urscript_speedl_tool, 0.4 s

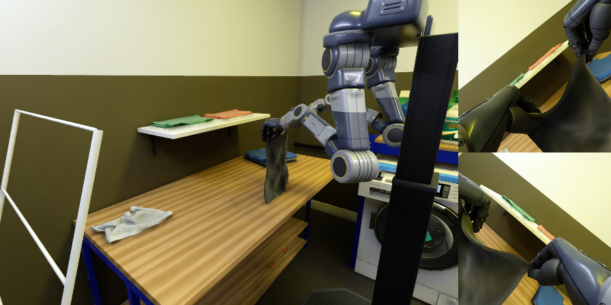R 293 220 1210, -43 88 22, -78 -48 40, 0, tips 14 40 125, 19 53 126, 5 51 125, -13 47 121, -27 49 109. L 175 249 1075, -28 88 40, 50 48 -72, 0, tips 15 -39 125, 21 -53 126, 4 -51 126, -13 -47 122, -27 -49 109. Base. Camera 1354, -1 28 96, 100 3 0

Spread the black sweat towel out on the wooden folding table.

speedl(in_tool([-0.019, 0.048, 0.073, 0.06, -0.01, -0.01]), a=5) # right
rq_move(255) # right
set_thumb([0.000, 0.000, 0.000]) # right
set_index([0.000, 0.000, 0.000]) # right
set_middle([0.000, 0.000, 0.000]) # right
set_ring([0.000, 0.000, 0.000]) # right
set_little([0.000, 0.000, 0.000]) # right
speedl(in_tool([-0.018, -0.045, 0.069, -0.05, 0.00, 0.00]), a=5) # left
rq_move(254) # left
set_thumb([0.000, 0.000, 0.000]) # left
set_index([0.000, 0.000, 0.000]) # left
set_middle([0.000, 0.000, 0.000]) # left
set_ring([0.000, 0.000, 0.000]) # left
set_little([0.000, 0.000, 0.000]) # left
set_base([0.000, 0.000, 0.000])
